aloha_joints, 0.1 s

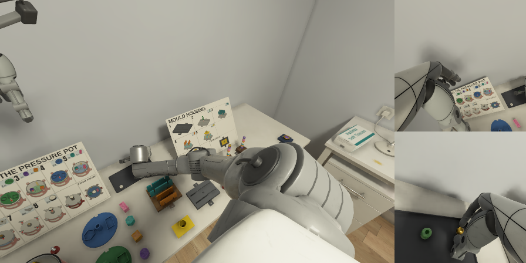R joints 36 29 -51 53 7 -56 89, 738 -379 8, 4 -3 -100, 74 -67 5, 10, tips 17 32 122, 18 69 124, 7 47 80, -11 43 71. L joints 109 33 -66 85 -105 94 -106, 595 -82 604, 0 0 -100, -100 0 0, 104, tips 9 10 133, 25 -112 135, 6 -113 135, -11 -113 131. Torso joints 897. Base. Camera 110 -68 803, 46 -59 -66, -78 -62 0
[1.902, 0.570, -1.145, 1.479, -1.831, 1.642, -1.852, 1.00, 0.009, 0.010, 0.133, 0.025, -0.112, 0.135, 0.006, -0.113, 0.135, -0.011, -0.113, 0.131, 0.626, 0.503, -0.886, 0.924, 0.117, -0.985, 1.560, 0.09, 0.017, 0.032, 0.122, 0.018, 0.069, 0.124, 0.007, 0.047, 0.080, -0.011, 0.043, 0.071, 0.897, 0.000, 0.000, 0.000]

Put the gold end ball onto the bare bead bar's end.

[1.902, 0.569, -1.145, 1.477, -1.831, 1.642, -1.854, 1.00, 0.009, 0.010, 0.133, 0.025, -0.112, 0.135, 0.006, -0.113, 0.135, -0.011, -0.113, 0.131, 0.627, 0.498, -0.888, 0.914, 0.115, -0.979, 1.563, 0.09, 0.016, 0.033, 0.122, 0.018, 0.068, 0.124, 0.007, 0.047, 0.080, -0.011, 0.043, 0.071, 0.897, 0.000, 0.000, 0.000]
